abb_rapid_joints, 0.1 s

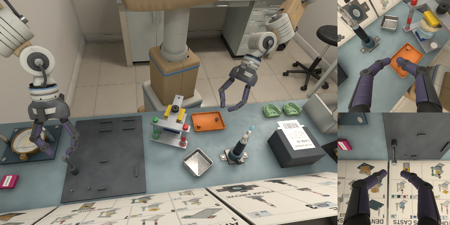R joints 77 85 -123 114 -20 -36 31, 328 -514 143, 46 -18 -87, 36 93 0, 30, tips 0 -24 146, 0 23 146. L joints 36 30 -76 97 -27 -30 141, 360 30 103, 32 -59 -74, -88 -47 0, 12, tips 0 14 147, 0 -14 147. Torso joints 709. Base. Camera 677 -377 630, -55 30 -78, 44 90 4
T_ROB_R: MoveAbsJ [77.1,84.7,-122.9,113.7,-20.5,-36.4,31.1], vmax, fine, tool0;
T_ROB_R: g_MoveTo 30.2;
T_ROB_R: Set_thumb [0.0,-23.7,145.7];
T_ROB_R: Set_index [0.0,23.1,146.1];
T_ROB_L: MoveAbsJ [36.2,29.6,-76.3,97.1,-26.5,-29.5,141.2], vmax, fine, tool0;
T_ROB_L: g_MoveTo 11.6;
T_ROB_L: Set_thumb [0.0,14.3,146.6];
T_ROB_L: Set_index [0.0,-13.9,146.9];
Set_torso [709.1];
Set_base [0.0,0.0,0.0];

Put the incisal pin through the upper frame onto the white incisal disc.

T_ROB_R: MoveAbsJ [76.4,84.0,-123.2,112.9,-19.3,-36.3,31.0], vmax, fine, tool0;
T_ROB_R: g_MoveTo 30.5;
T_ROB_R: Set_thumb [0.0,-23.9,145.7];
T_ROB_R: Set_index [0.0,23.4,146.2];
T_ROB_L: g_MoveTo 11.3;
T_ROB_L: Set_thumb [0.0,14.2,146.4];
T_ROB_L: Set_index [0.0,-13.7,146.7];
Set_base [0.0,-0.2,0.0];
